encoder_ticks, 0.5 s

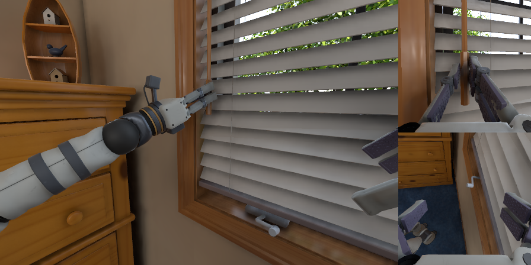R joints 156 73 106 123 116 93 23, 321 -234 1130, 60 32 -73, 58 -81 12, 120. L joints 112 20 111 74 11 -4 78, 598 -71 1246, 49 -78 39, -85 -53 -1, 16. Torso joints 399. Camera 143 -9 1220, 98 -10 -17, -10 -100 0
3822,2878,3253,3443,3371,3108,2311,120,3324,2274,3309,2886,2169,2000,2932,16,399

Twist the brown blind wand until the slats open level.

3821,2878,3253,3442,3371,3108,2310,120,3247,2218,3415,3029,2046,2356,2858,26,399
